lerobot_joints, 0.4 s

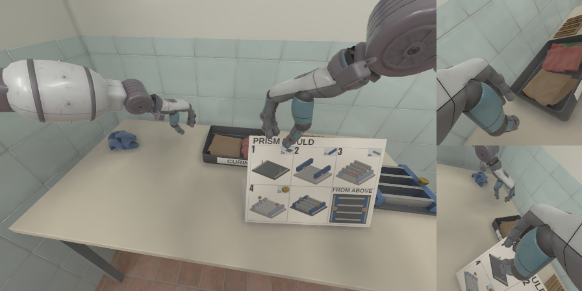R joints 133 60 -88 133 86 -66 39, 554 -106 342, -1 0 -100, 78 63 0, 26, tips 22 34 153, 30 81 154, 6 81 154. L joints 134 54 -123 102 75 -22 27, 816 207 172, 21 -11 -97, -80 55 -24, 33, tips 21 -31 153, 30 -83 155, 6 -85 154. Torso joints 461. Base. Head 6 40. Camera 211 8 589, 76 7 -64, 10 -100 0
{"right_j1.pos": 132.5, "right_j2.pos": 59.9, "right_j3.pos": -88.4, "right_j4.pos": 132.7, "right_j5.pos": 85.9, "right_j6.pos": -66.1, "right_j7.pos": 38.8, "right_grip.pos": 22, "right_thumb_x.pos": 21.5, "right_thumb_y.pos": 34.4, "right_thumb_z.pos": 153.1, "right_index_x.pos": 29.7, "right_index_y.pos": 81.0, "right_index_z.pos": 154.3, "right_middle_x.pos": 5.7, "right_middle_y.pos": 81.4, "right_middle_z.pos": 154.1, "left_j1.pos": 133.8, "left_j2.pos": 53.6, "left_j3.pos": -123.1, "left_j4.pos": 102.1, "left_j5.pos": 74.5, "left_j6.pos": -22.0, "left_j7.pos": 26.7, "left_grip.pos": 27, "left_thumb_x.pos": 21.3, "left_thumb_y.pos": -31.0, "left_thumb_z.pos": 153.2, "left_index_x.pos": 29.6, "left_index_y.pos": -83.2, "left_index_z.pos": 154.6, "left_middle_x.pos": 6.1, "left_middle_y.pos": -84.8, "left_middle_z.pos": 154.2, "t1.pos": 460.7, "forward.pos": 0.0, "left.pos": 0.0, "turn_left.pos": 0.0, "pan.pos": 5.6, "tilt.pos": 40.1}

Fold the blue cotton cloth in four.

{"right_j1.pos": 133.0, "right_j2.pos": 59.9, "right_j3.pos": -88.9, "right_j4.pos": 132.8, "right_j5.pos": 86.0, "right_j6.pos": -65.9, "right_j7.pos": 38.8, "right_grip.pos": 23, "right_thumb_x.pos": 21.5, "right_thumb_y.pos": 34.5, "right_thumb_z.pos": 153.1, "right_index_x.pos": 29.7, "right_index_y.pos": 81.5, "right_index_z.pos": 154.0, "right_middle_x.pos": 5.7, "right_middle_y.pos": 82.3, "right_middle_z.pos": 154.7, "left_j1.pos": 123.9, "left_j2.pos": 62.2, "left_j3.pos": -111.7, "left_j4.pos": 109.1, "left_j5.pos": 41.4, "left_j6.pos": -34.3, "left_j7.pos": 58.6, "left_grip.pos": 26, "left_thumb_x.pos": 21.3, "left_thumb_y.pos": -32.2, "left_thumb_z.pos": 153.1, "left_index_x.pos": 30.1, "left_index_y.pos": -82.4, "left_index_z.pos": 154.5, "left_middle_x.pos": 5.5, "left_middle_y.pos": -84.2, "left_middle_z.pos": 154.3, "t1.pos": 460.5, "forward.pos": 0.1, "left.pos": 0.0, "turn_left.pos": 0.0, "pan.pos": 5.6, "tilt.pos": 40.1}
